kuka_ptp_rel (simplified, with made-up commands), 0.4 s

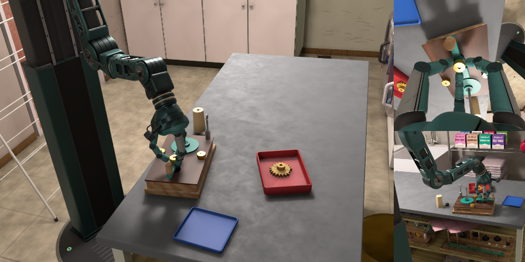R joints 6 13 88 -7 -61 -169, 521 -56 94, 0 0 -100, -96 27 0, 28, tips 0 -23 152, 19 11 152, -19 11 153. Torso joints 821. Base. Camera 1246 -664 747, -61 59 -52, 73 68 -7

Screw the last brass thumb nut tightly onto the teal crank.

PTP_REL {A1 -3.92, A2 2.18, A3 -3.40, A4 -17.41, A5 -6.77, A6 28.73}
GRIP(8.4)
SET_thumb({thumb_x 0.0, thumb_y 3.3, thumb_z -1.2})
SET_index({index_x -3.9, index_y -2.2, index_z -1.8})
SET_middle({middle_x 5.5, middle_y -2.6, middle_z -2.3})
